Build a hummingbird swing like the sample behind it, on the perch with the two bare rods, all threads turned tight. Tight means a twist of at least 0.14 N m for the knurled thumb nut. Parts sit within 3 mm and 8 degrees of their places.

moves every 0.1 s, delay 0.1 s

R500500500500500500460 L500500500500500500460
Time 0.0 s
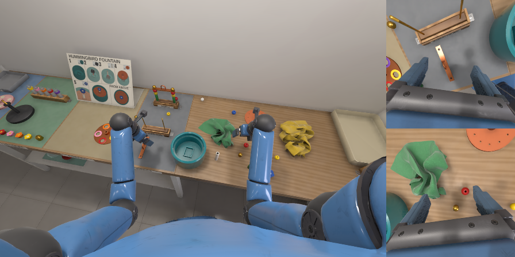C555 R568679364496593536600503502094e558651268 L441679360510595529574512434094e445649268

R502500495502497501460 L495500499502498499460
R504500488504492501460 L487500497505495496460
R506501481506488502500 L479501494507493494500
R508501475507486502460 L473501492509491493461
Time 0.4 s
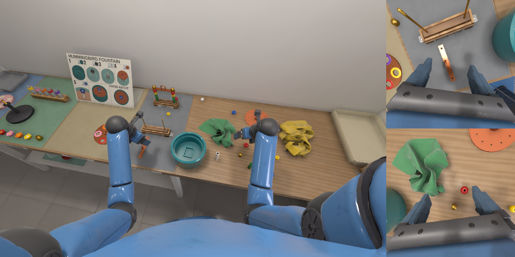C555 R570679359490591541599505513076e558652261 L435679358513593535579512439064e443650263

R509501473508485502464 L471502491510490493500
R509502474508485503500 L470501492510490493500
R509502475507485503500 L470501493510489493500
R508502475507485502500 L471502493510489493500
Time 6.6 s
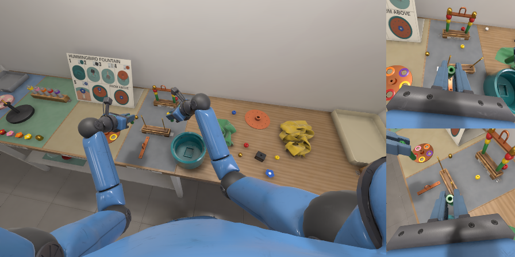C555 R473654377439572533548501588017e538643290 L428654374524564573595500469017e440650263

hold
hold
R493501504 L503501509
R485503509 L506503519
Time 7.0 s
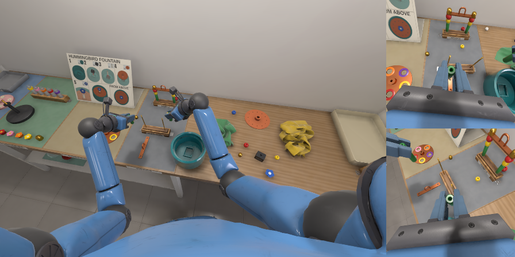C555 R472654378439572533547500588017e537642291 L428654375524564573595500469017e439649265

R480504512 L508504525
R478504513 L509504526
R479504511 L509504526
R483505509 L508504523
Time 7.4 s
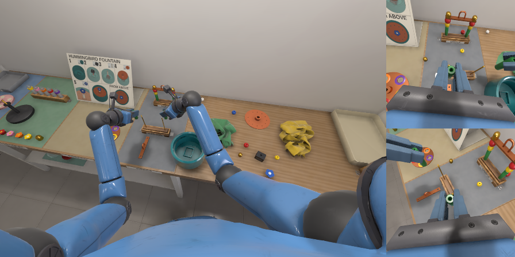C555 R463656382439572533547500588017e533638296 L432656385524564572595500468017e439647272

R490506505 L505505515
R496506502 L503506507
R499507500 L501507502
R500507499 L500507500
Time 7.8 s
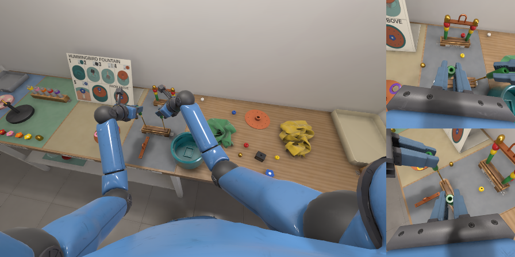C555 R459659385439572533547500588017e531637297 L434658392524564573595500469017e439645275

R500507499 L500508500
R500506500 L500507500
hold
R501501500
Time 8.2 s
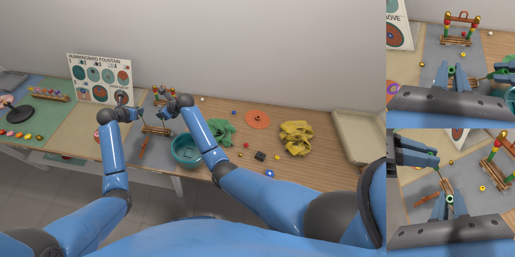C555 R459662385439572533547500588017e532638297 L434662392524564573595500469017e439646275

L500500499
hold
hold
hold
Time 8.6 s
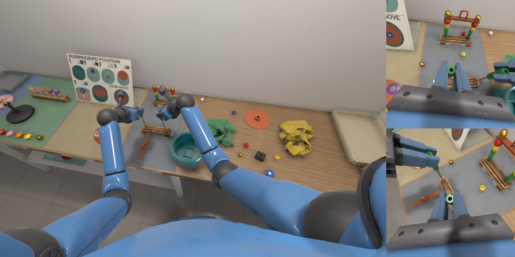C555 R459662385439572533547500588017e532638297 L434662392524564573595500469017e439646275

R500509500 L500510500
R500521500 L500521500
R500528499 L500528500
R500530499 L500530500
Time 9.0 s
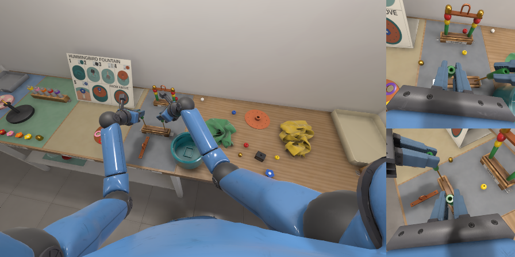C555 R459670385439572533547500588017e532638296 L434670392524564573595500468017e440646273

R500532499 L500532499
R500531500 L500531499
R500527500 L500527500
R500523500 L500523500
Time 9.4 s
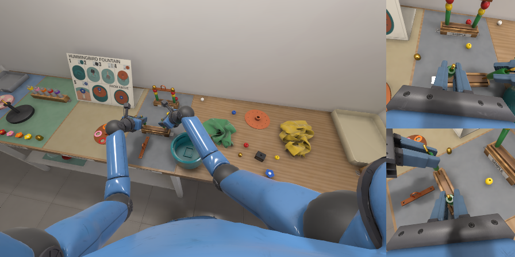C555 R459684385439572533547500588017e533639295 L434683392524564573595500469017e440647272

R500516499 L500516499
R500509499 L500510499
R500505499 L500505499
R500501500
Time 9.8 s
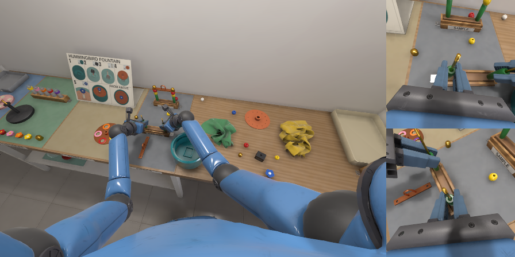C555 R459689385439572533547500588017e532639295 L434688392524564573595500469017e440647272

hold
hold
R500499500500500500523 L500499500500500500523
hold
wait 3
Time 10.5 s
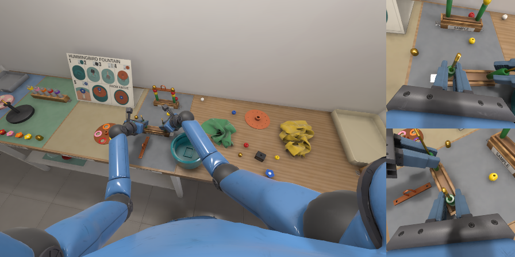C555 R459689385439572533547500588036e532639295 L434688392524564573595500469022e440647272

L500500500
hold
hold
R505497497 L499497496
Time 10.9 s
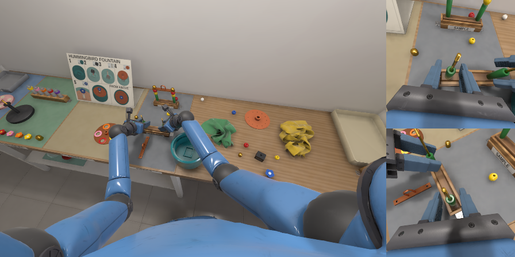C555 R459689385439572533547500588040e532639295 L434688392524564573595500469040e440647272

R513492493 L497493488
R521487488500500500506 L492488479500500500506
R528483482500501500500 L487483473
R534481478500503501500 L477484476
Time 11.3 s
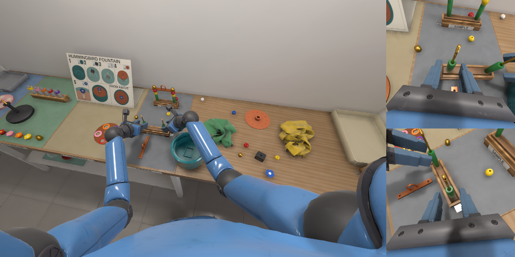C555 R468683380439572533548500588040e538644288 L430684384524564573595500469040e440649264

R537482474500505501500 L463489487
R539485473500506500500 L455492496500501500500
R541487475500507500500 L455494499
R544491478501508501500 L462496499
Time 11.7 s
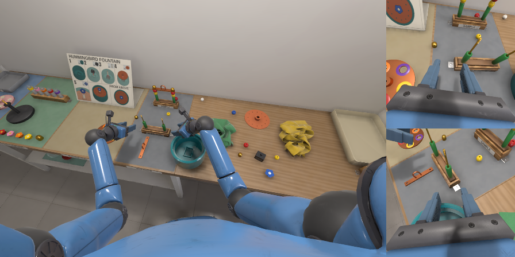C555 R485676368442571539556500583046e547650272 L413680380525564572595500468046e435648267

R547495480501508501500 L473496498
R549497482501508501500 L485497498
R551499485501508501500 L494498499
R551502487500508500500
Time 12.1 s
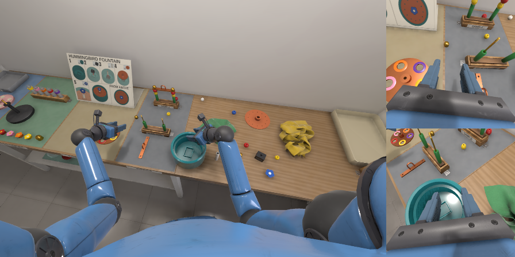C555 R507675361446570547565499576046e554653257 L405678380525564572595500468046e431647269

R551504488500508500500
R551504489501508500500
R551505489501508500500
R551505490501509501500
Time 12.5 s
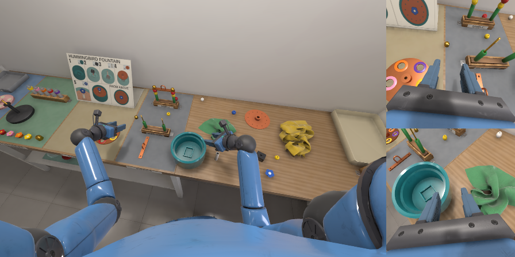C555 R529676355452569554574499567046e555653245 L405678379525564572595500468046e431647269

R552505490501509501500
R552506490501508500500
R552507491501508500500
R552507492500509500500
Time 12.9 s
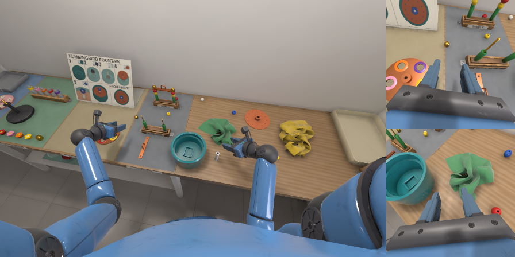C555 R552678351458567561582499557046e551652240 L405678380525564572595500468046e431647269

R552507492500509500500
R553507491501508500500
R553507491501508500500
R553507492501509501500
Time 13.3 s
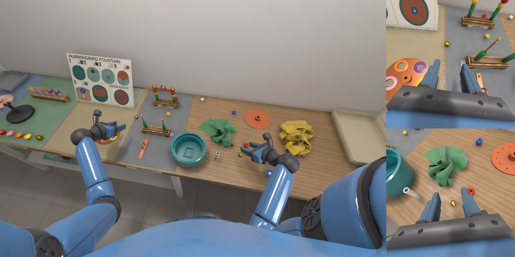C555 R575681346465566566588499547046e549652243 L405678380525564572595500468046e431647269

R553507492500509501500
R553507491500508500500
R553507491501508500500
R553506491501508500500
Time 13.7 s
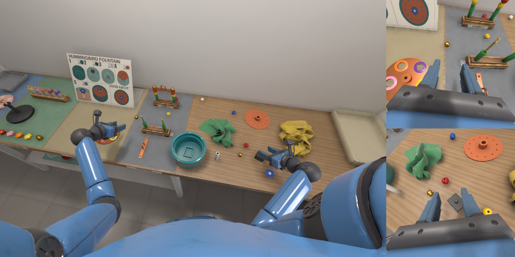C555 R598684342473565571594500535046e552653250 L405678379525564572595500468046e431647269

R551506491500508500500
R544505493500508500500
R533504495500506500500
R520503496500504500500
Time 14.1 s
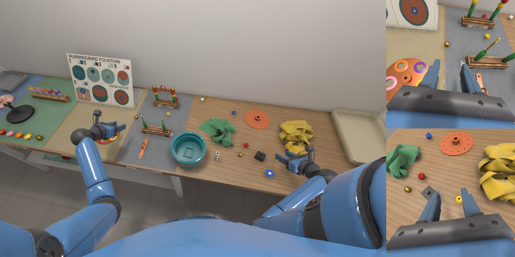C555 R616686339480564574597501525046e559653255 L404678380525564572595500468046e431647269

R509501498
hold
hold
hold
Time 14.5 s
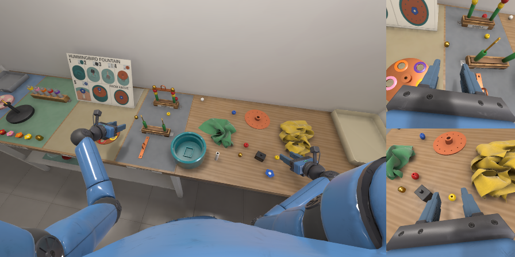C555 R619686339482564574597501524046e561653255 L405678380525564572595500468046e431647269

R498508504
R497516509
R496521511
R496524512500500499500 L500500500500501500500
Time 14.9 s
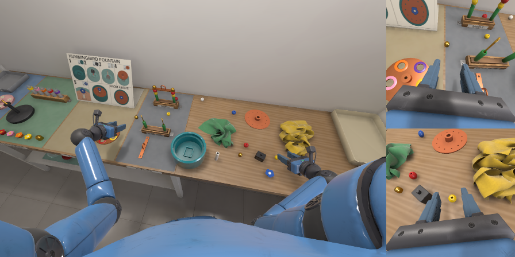C555 R617693342481565574597501524046e561653256 L405678380525564572595500468046e431647269

R497521509
R498516506
R499514504
R499512503
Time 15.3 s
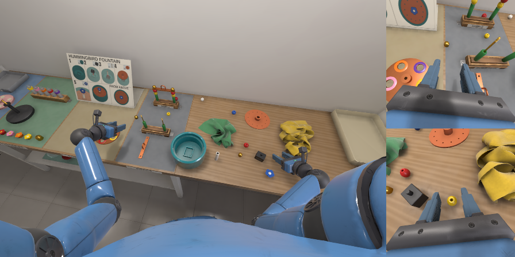C555 R616701345482565574597500524046e562653257 L405679379525564572594500467046e431647269

R500507501
R500502500
hold
R500499500500500500460
R500500500500500500460
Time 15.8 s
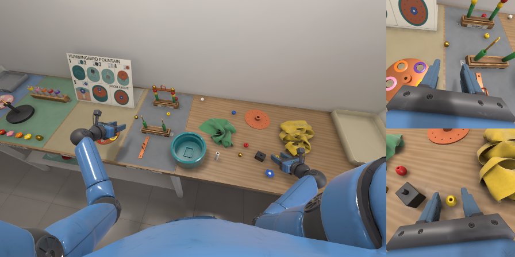C555 R616703346482565574597500524046e562653257 L405678379525564572594500467046e431647269

R500500500500500500460
hold
R500499500500500500468
hold
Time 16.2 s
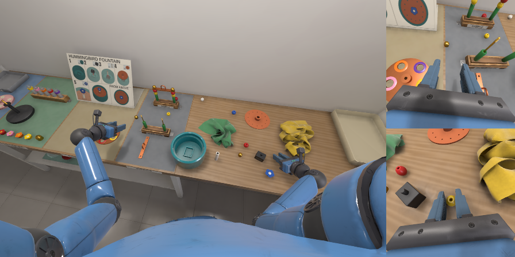C555 R616703346482565574597500524022e562653257 L405678379525564572594500467046e431647269

hold
R500500499
hold
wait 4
R500490500
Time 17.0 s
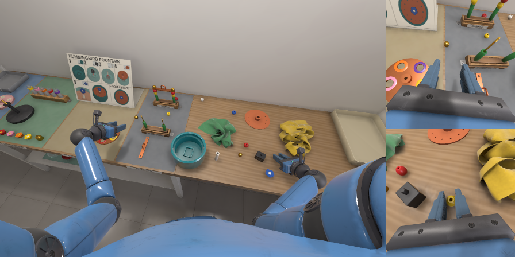C555 R616703345482565574597500524022e562653257 L405678379525564572594500467046e431647269

R500480500
R499472500
R500467500
R500470500
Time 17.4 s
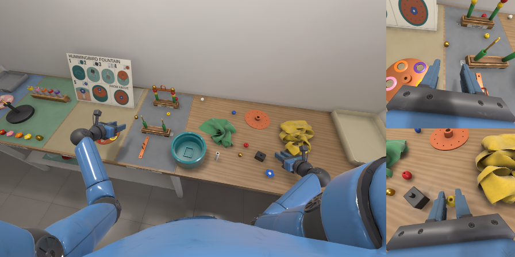C555 R616693346482565574597500524022e561653256 L405678379525564572594500467046e431647269

R500478500
R500488501
hold
hold
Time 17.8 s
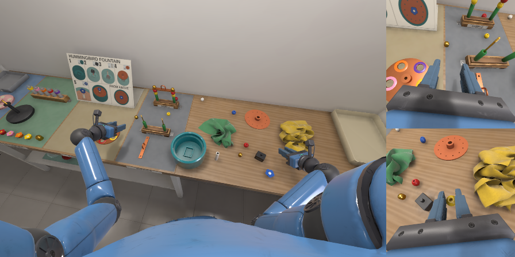C555 R616685346482565574597500524022e562653256 L405678380525564572594500467046e431647269

hold
B500501499
B499506495
B499512489
B499518483
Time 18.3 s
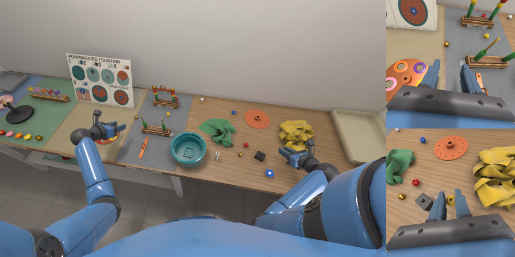C555 R616686346482565574597500524022e560653256 L404678379525564572594500467046e429647269

B498524477
B498530472
B498536467
B498540463
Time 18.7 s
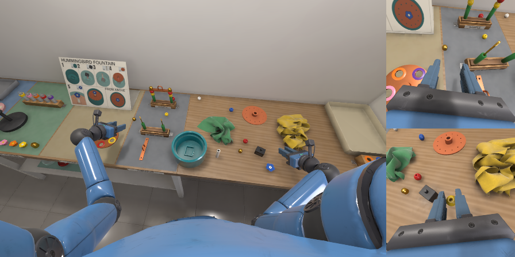C555 R616685346482565574597500524022e559653255 L404678380525564572594500467046e429647270

B497544459
B497547455
B498551452
B498554449
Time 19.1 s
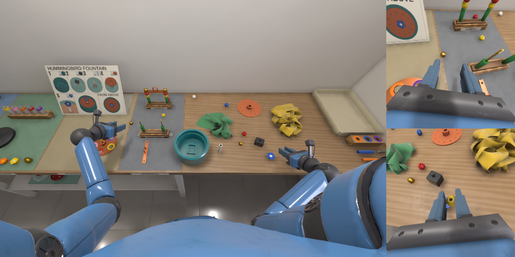C555 R616685346482565574597500524022e559653255 L404678380525564572594500467046e429647270

B498556447
B497558446
B497559446
B498558445
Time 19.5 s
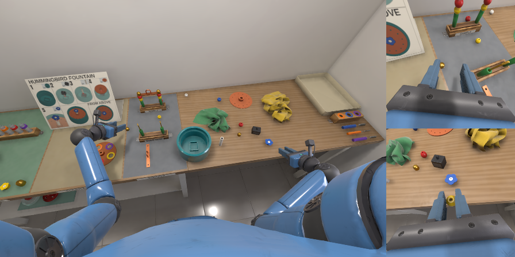C555 R616685346482565574597500524022e559653255 L405678380525564572594500467046e428647270

B498558445
B497557446
B497555448
B498552451
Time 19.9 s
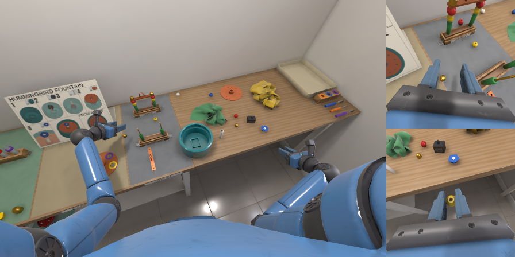C555 R616685346482565574597500524022e559653255 L405678380525564572594500467046e429647270

B498549454
B497546457
B497542461
B498538465
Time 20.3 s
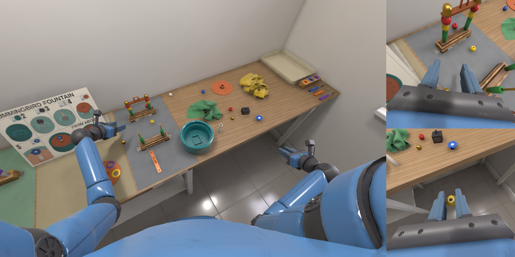C555 R617685346482565574597500524022e560653255 L405679380525564572594500467046e430647270

R501500500 B498532469
B498526474
B498521480
B499515486
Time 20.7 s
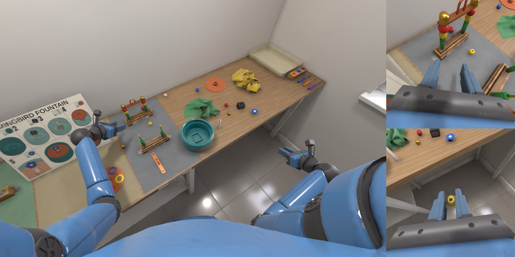C555 R617685346482565574597500524022e562653256 L405679380526564572594500467046e431647269

B499509492
hold
hold
hold
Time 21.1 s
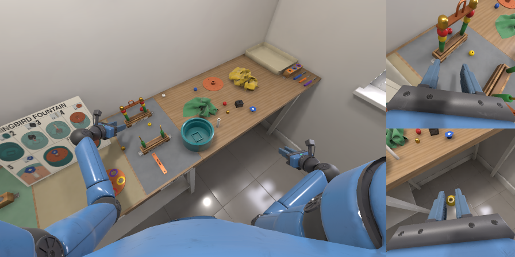C555 R617685346482565574597500524022e562653257 L405679380525564572594500467046e432647269

hold
hold
hold
L508503504500502500500
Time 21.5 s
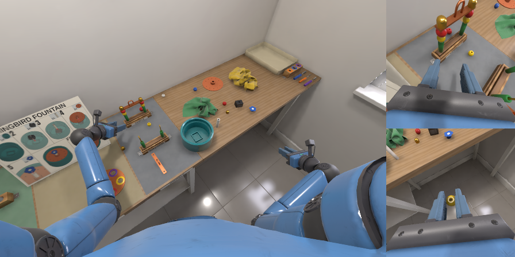C555 R616685346482565574597500524022e561653256 L404678379525564572594500467046e431647269

L520505510500503500500
L532508517500505500500
L540511521500506500500
L543512522500507500500
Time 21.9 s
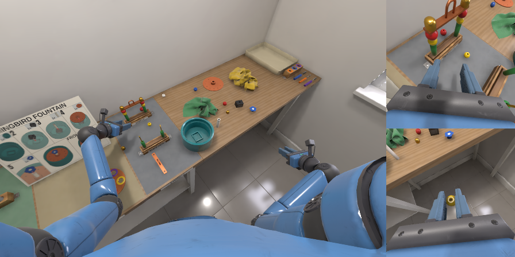C555 R616685346482565574597500524022e562653257 L415681385530564570592500461046e433646273

L541511521500507500500
L533508516501505500500
L522506510501504500500
L511502505500502500500
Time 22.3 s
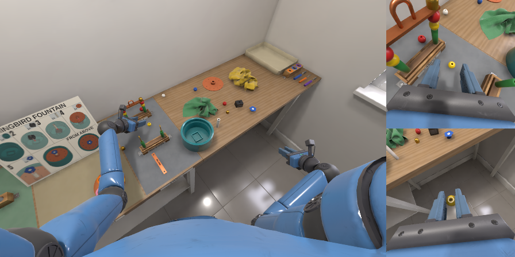C555 R616685346482565574597500524022e562653256 L431686393536564568588500453046e436644278

hold
hold
hold
L502508504
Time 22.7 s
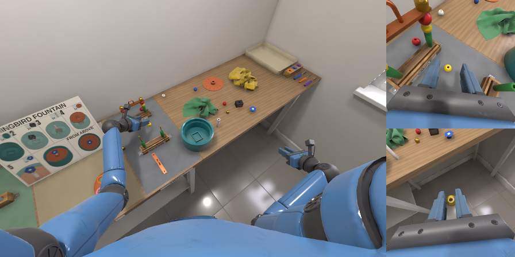C555 R616685346482565574597500524022e562653256 L433686394536564567588500452046e436644279

L504517509
L506521512
L506523512
L504521509
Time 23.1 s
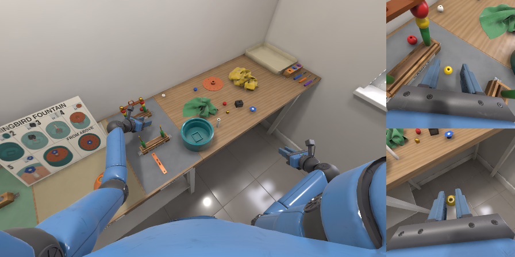C555 R616685346482565574597500524022e562653256 L435695399537564567588500452046e435641284

L503517506
L502514504
L501512502
L501506502
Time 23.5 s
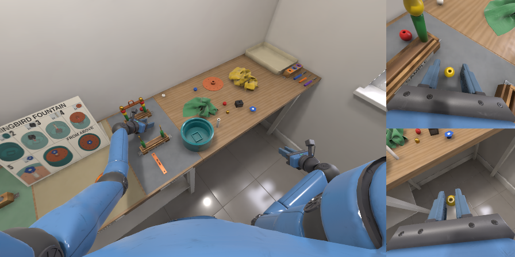C555 R616685346482565574597500524022e562653256 L436702401537564567588500452046e435638289

L501502500
L500500500
L500500500500500500460
L500499500500500500460
L500499499500500500460
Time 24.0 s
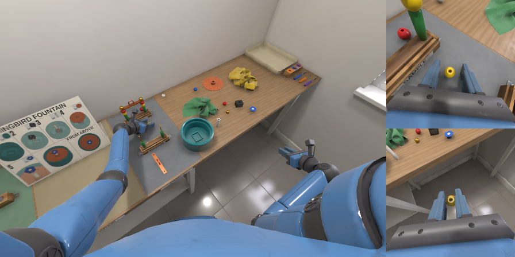C555 R616685346482565574597500524022e562653256 L436703401536564567588500452046e435638289

hold
L500500500500500500467
hold
hold
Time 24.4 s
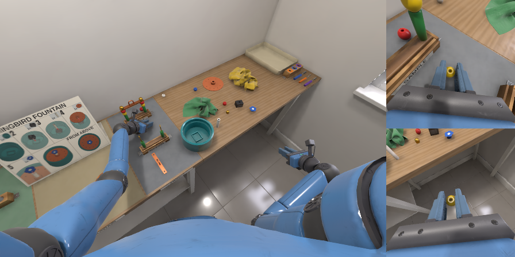C555 R616685346482565574597500524022e562653256 L436703401536564567588500452022e435638289

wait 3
R489498501500498500500 L500490500
R477495503500496500500 L500478500
R464493505500494500500 L500467498
R454492506500492500500 L500461496
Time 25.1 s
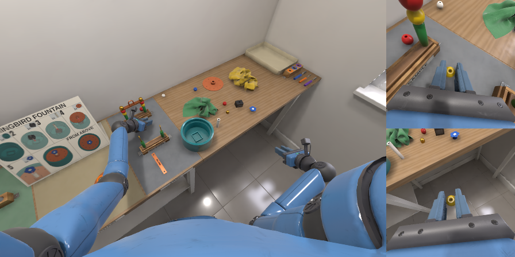C555 R607684347478565573596500529022e558653254 L436694401536564567588500453022e436640285

R450491507501492500500 L500459489500498500500
R449490508501493501500 L500458481500496500500
R449490507500492501500 L500460473500495500500
R449491507500492501500 L500462468500494500500
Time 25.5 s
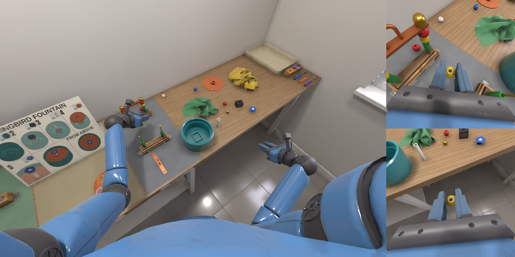C555 R585680350470565570592500540022e552653248 L436676393532565569590500457022e439645276

R449491507500492501500 L501465464500493500500
R449490507500491500500 L501468462499492500500
R449490507501491500500 L500473459499492500500
R449491507501492501500 L500479456500491500500
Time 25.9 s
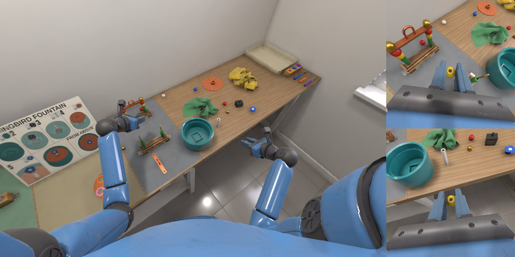C555 R562676354461565566586499551022e552652244 L436662376523565572595501469022e442650261

R449491507500492501500 L499486454500490500500
R449490507500491500500 L499492452500490500500
R449490508500491500500 L500499452501490499500
R449490508500492501500 L500504455501491499500
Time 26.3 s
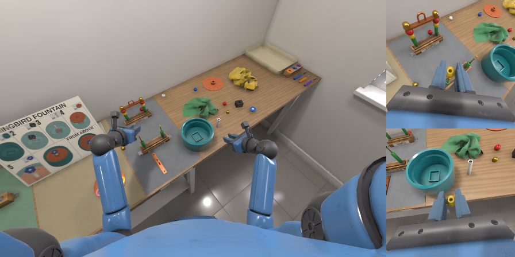C555 R539672357453565560579499562022e554653245 L436657355512565575599500484022e448653241

R449490508500492501500 L499505466500493500500
R449490508500492501500 L499504477500494500500
R449491508500492500500 L500503488
R449491508500492500500 L500501497
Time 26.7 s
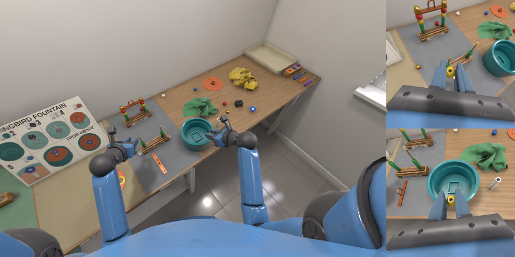C555 R516667360446565554571500571022e555653253 L436659344506564577600500493022e452652228

R449490508500491501500
R449490508500491501500
R449490508500492500500
R450490507500493500500
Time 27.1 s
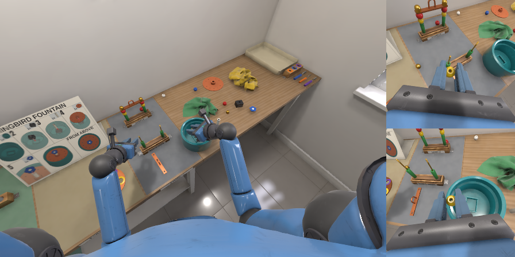C555 R493663363440565547561500579022e551652264 L436659344506564576600500492022e452652227

R451490506500492500500
R454491506501492500500
R463493505500494501500
R474495504500496501500
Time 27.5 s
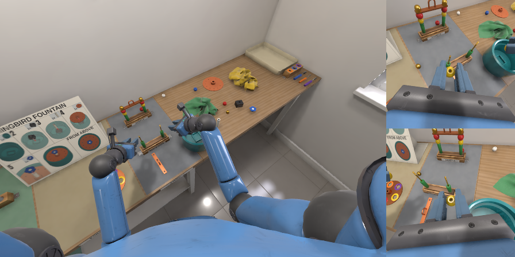C555 R474660366435565540552500585022e545649275 L436659344506564576600500492022e452652228

R488497502
R497499500500499500500
hold
hold
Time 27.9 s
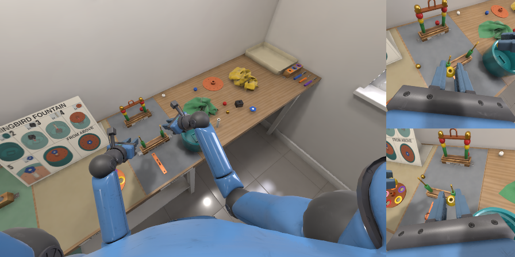C555 R470659366434564539551500586022e543649277 L436659344506564576600500492022e452652228

hold
hold
R493501505 L500502508
R486503509 L501503517
R481504512 L502504523
